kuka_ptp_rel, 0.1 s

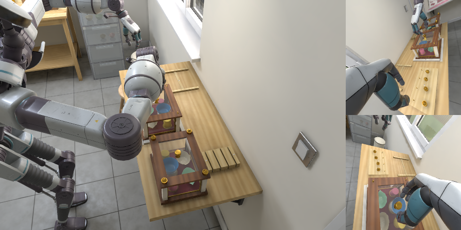R joints 112 37 -87 111 75 -71 26, 662 -3 217, -10 -19 -98, 65 73 -21, 42, tips 21 27 153, 34 89 155, 9 89 154. L joints 133 86 -109 108 108 -55 -29, 621 461 236, -1 0 -100, -71 71 0, 19, tips 21 -31 153, 23 -86 155, 9 -55 93. Torso joints 460. Base. Camera 474 -1040 1067, 19 69 -70, 97 -25 1

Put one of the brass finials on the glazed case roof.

R: GRIP(42.6)
L: GRIP(23.6)
L: SET_thumb({thumb_x -0.1, thumb_y 4.9, thumb_z 1.0})
L: SET_index({index_x 0.1, index_y -6.2, index_z 1.0})
L: SET_middle({middle_x -0.9, middle_y -0.6, middle_z 4.7})
